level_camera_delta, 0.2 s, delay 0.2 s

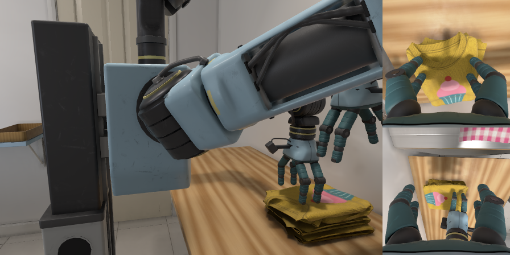R 329 119 465, 13 99 4, -96 14 -25, 112, tips 19 -66 131, 19 66 131, -19 66 131, -19 -66 131. L 272 258 579, 0 100 2, -13 -2 99, 85, tips 18 51 131, 19 -51 131, -19 -50 131, -19 51 131. Base. Camera 1140, 0 17 99, 100 0 0

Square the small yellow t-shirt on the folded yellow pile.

R500500500t500501500i500499500m500499500r500500500 L500519497498486501499t500499500i500500500m500499500r500500500 B500500500
